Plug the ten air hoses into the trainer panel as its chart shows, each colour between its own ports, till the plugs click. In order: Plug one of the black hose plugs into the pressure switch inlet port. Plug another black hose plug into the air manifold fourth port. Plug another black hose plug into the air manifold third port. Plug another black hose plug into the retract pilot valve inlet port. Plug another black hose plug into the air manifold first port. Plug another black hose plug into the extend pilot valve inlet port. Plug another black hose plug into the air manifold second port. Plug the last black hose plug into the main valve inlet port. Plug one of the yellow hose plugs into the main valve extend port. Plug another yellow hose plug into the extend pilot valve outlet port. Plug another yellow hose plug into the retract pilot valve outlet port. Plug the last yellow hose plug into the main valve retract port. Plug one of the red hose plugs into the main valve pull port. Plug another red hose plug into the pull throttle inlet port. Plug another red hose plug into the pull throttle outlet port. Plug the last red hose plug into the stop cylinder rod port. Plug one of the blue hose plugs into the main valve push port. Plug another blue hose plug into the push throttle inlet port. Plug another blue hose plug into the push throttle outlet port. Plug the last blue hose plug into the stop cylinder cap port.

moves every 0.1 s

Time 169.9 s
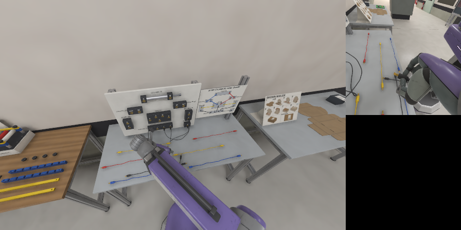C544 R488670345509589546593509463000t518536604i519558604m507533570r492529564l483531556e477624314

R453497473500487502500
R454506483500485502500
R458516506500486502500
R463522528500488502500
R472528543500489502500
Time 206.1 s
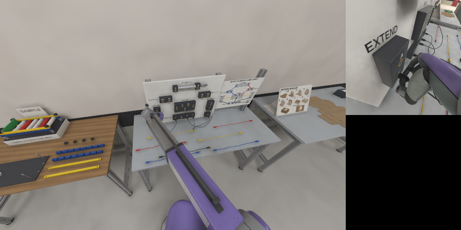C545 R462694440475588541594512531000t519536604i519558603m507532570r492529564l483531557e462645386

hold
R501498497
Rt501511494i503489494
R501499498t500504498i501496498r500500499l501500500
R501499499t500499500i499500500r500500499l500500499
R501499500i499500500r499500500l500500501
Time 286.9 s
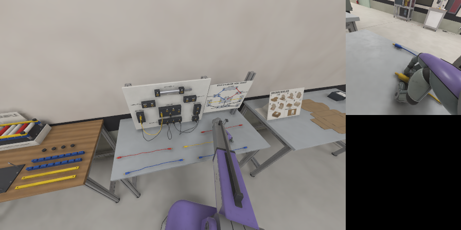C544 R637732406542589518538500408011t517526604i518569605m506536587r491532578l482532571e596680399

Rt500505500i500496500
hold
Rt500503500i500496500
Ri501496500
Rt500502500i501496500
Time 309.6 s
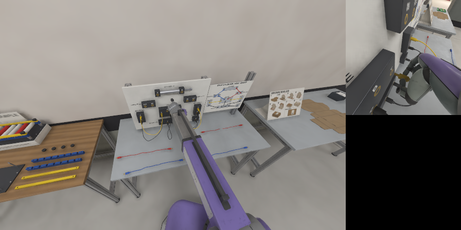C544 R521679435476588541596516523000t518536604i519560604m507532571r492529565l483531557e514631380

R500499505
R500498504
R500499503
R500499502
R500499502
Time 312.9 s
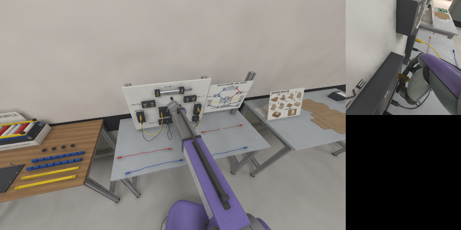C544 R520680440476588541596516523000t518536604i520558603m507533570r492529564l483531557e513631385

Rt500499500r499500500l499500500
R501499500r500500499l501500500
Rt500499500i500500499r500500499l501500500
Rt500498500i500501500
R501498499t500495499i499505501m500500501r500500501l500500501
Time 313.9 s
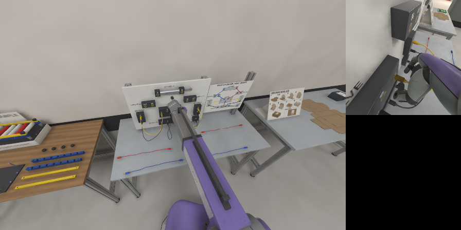C544 R521675437476588541596516523012t518525604i517569605m507535583r491530573l482531565e514628383

R510478473m500501503r500501503l500501502
R511479466m499501502r500501503l500501502
R511483464r500501503l500501502
R509488468l500501502
R506495480m500500501r500500502l500500504
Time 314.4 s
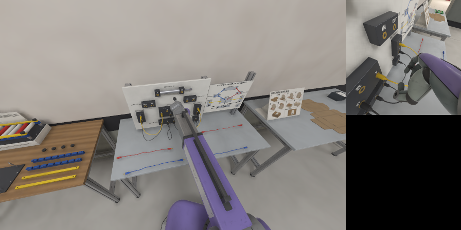C544 R525668422475588542596516523013t518525604i517570605m506536586r492532577l482532568e518621368

hold
Rl500500502
hold
R501499499
R499499492500498500500
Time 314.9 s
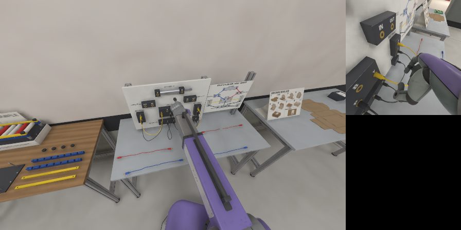C544 R526668421475588541596516523012t518525604i517570605m506536587r492532578l482532570e519621367

R496499481500494500500
R487502470500490499500
R474507463501486499500
R463512462501484499500
R458515463501483499500
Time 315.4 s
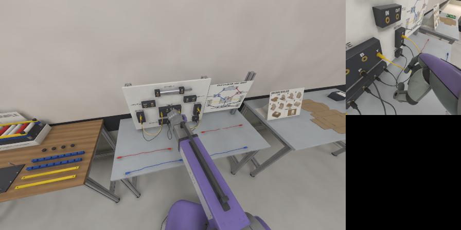C544 R514671406469588537590514542012t518525604i517570605m506536587r492532578l482532570e515624351

R457515464500482499500
R456516465500482499500
R456516466500482499500
R456516467501483499500
R455516468501483500500
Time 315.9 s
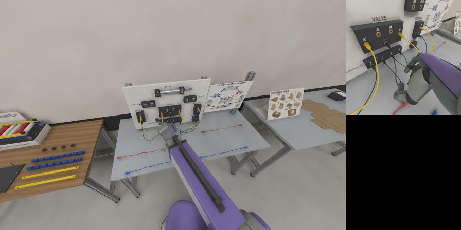C544 R492679390462588528574510567012t518525604i517570605m506536587r492532578l482532570e506631334

R453517469501482500500
R452517471501482500500
R452517473501482499500
R451517475501482500500
R450517477501482500500
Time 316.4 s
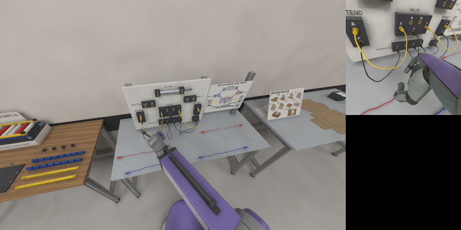C544 R468688376457589518551508586012t518525604i517570605m506536587r492532578l482532570e495638323

R448517479501483500500
R447518481501483500500
R447518484501482500500
R447518486501482500500
R447518488501483500500
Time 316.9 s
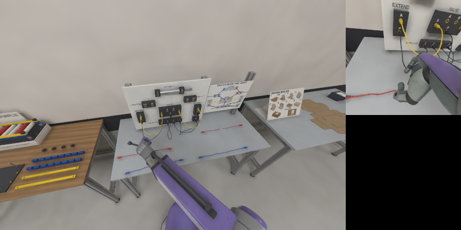C544 R442698367455589507525505597012t518525604i517570605m506536587r492532578l482532570e480646319

R445518490501483500500
R445518492502482501500
R446518493502482501500
R446520493502482501500
R446522493501483501500
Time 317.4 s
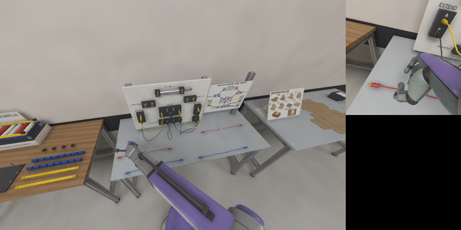C544 R415707362455589496495502600012t518525604i517570605m506536587r492532578l482532570e463655321

R451526494501484501500
R459530496501484501500
R471532498501486501500
R485531500501489501500
R495523501501492501500
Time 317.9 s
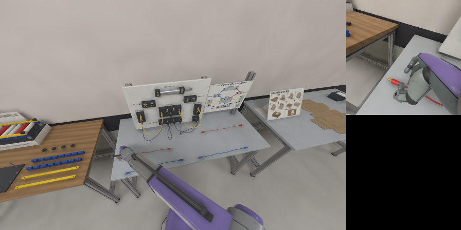C544 R400722360456589487472500596012t518525604i517570605m506536587r492532578l482532570e451669325

hold
R501502501
R501499500
hold
R500500499
R493505498
R487511496
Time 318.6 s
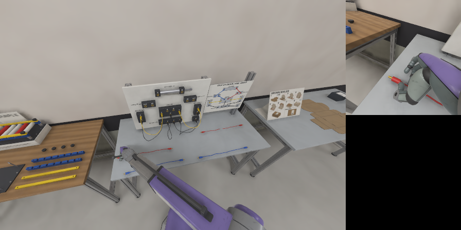C544 R399725360456589486470500595012t518525604i517570605m506536587r492532578l482532570e451673326

R488515496
R493514498
R498511499
R500507500
R501505499
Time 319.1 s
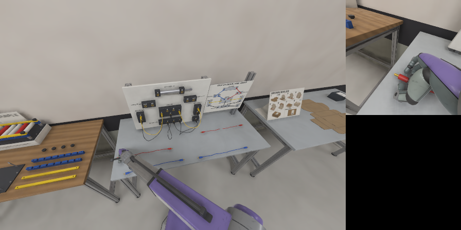C544 R395731359456589486470500596012t518525604i517570605m506536587r492532578l482532570e447678326

R501503500
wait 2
Rt499501500
Ri499500501
hold
Rt500504500i500497501
R501502499t500505500i500496500
Ri500496500
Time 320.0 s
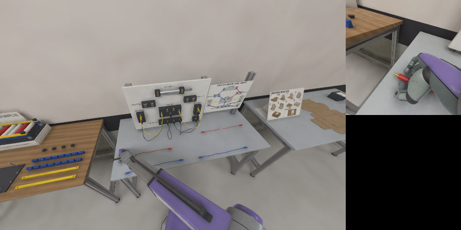C544 R395732359456589487470499595008t518529604i518567605m506536587r492532578l482532570e447679326

Rt500503500i500496500
Ri501496500
Ri501496500
Rt499502500i500496500
Rt499503500i500496499
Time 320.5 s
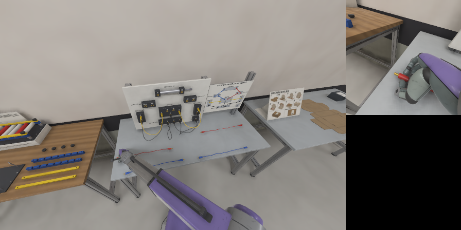C544 R395732359456589487470500596002t518532604i519561604m506536587r492532578l482532570e447679326

Rt499504500i500496499
Rt499501500i500499500
Rt500503499i501496498m500500499r500499498l501500499
Rt500506497i501493496m500498496r500499496l501499496
Rt500509496i502491495l502499496
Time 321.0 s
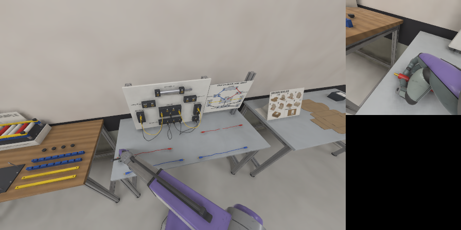C544 R395732359456589486470500596000t518535603i519559604m506535585r492531576l482531568e447679326

Ri502491495m500498496r500499496l502500496
Rm500498496r500499496l502500496
Rm501498496r500499496l501499496
Rm501499496r500499496l501499496
Rm500499496r500499496l500499496
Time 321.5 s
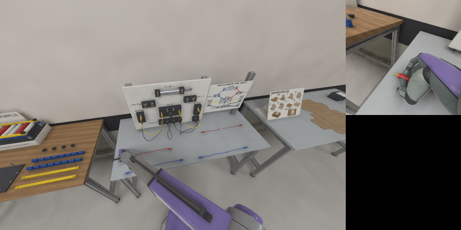C544 R395732359456589487470500596000t519536603i520559604m507532578r492529570l484530560e447679326

Rm500499496r500499496
R501499500t500509495i501489494m500499496r500499496l500500498
R501494500t500511494i502487492m500499496r500500496l500501498
R502486500t501512493m500500497r500500496
R508475501500502500500t500508495i502490494m500500497
R518467502501505500500t500504497i501493496r500500497l501500499
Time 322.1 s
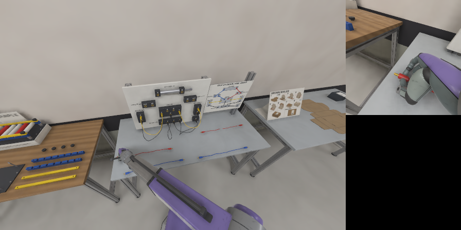C544 R396727359456589487471500596000t518536604i519559604m507532572r492529565l483531557e448675326

R533465504501507500500m500501498l501500500
R546468505501509500500t500505497m500501498
R554472507501509500500t500507496i502491495
R556475507501510500500t500508495i502490494
R557477507501510500500t501509494i503488493
